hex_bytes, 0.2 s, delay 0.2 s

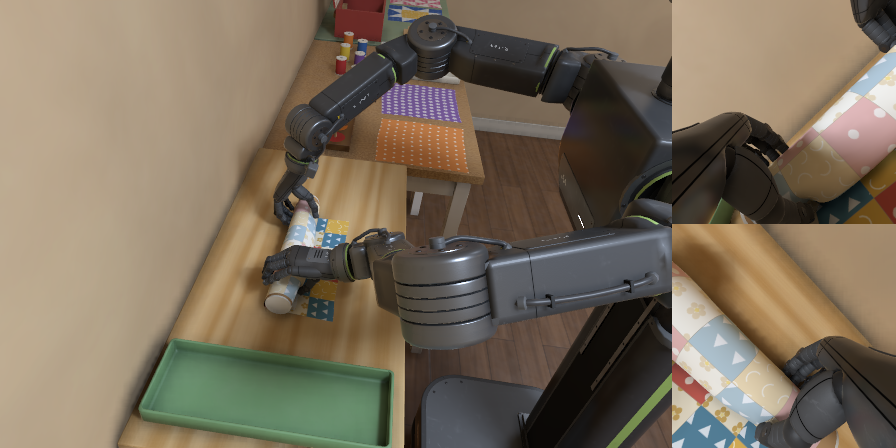R -28 630 786, 45 89 -5, -89 46 4, 45, tips 13 11 104, 17 68 105, 4 67 105, -11 66 102, -23 64 91. L -45 629 603, -47 88 6, 86 47 -18, 52, tips 12 -7 105, 18 -71 106, 3 -71 105, -11 -71 102, -23 -74 92. Base. Camera 661, 4 63 77, 100 -7 0

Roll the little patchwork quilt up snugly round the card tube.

7F67F67FF53F7CD80BA107FE80C80A8008008008008008008008008008008008007F67FB80C4878237EC4F8800800800800800800800800800800800800800800800800800800
